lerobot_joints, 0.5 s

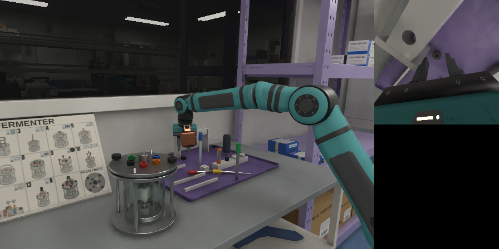R joints -8 29 70 -7 73 -138, 967 100 866, 15 -9 -98, -54 -84 0, 40. Base. Camera 18 842 1212, 77 -61 -19, -62 -78 2
{"j1.pos": -7.9, "j2.pos": 29.2, "j3.pos": 70.3, "j4.pos": -6.8, "j5.pos": 72.6, "j6.pos": -137.8, "grip.pos": 37, "forward.pos": 0.0, "left.pos": 0.0, "turn_left.pos": 0.0}

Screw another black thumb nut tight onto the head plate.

{"j1.pos": -8.0, "j2.pos": 29.7, "j3.pos": 73.2, "j4.pos": -6.9, "j5.pos": 69.2, "j6.pos": -137.8, "grip.pos": 37, "forward.pos": 0.0, "left.pos": -0.1, "turn_left.pos": 0.0}
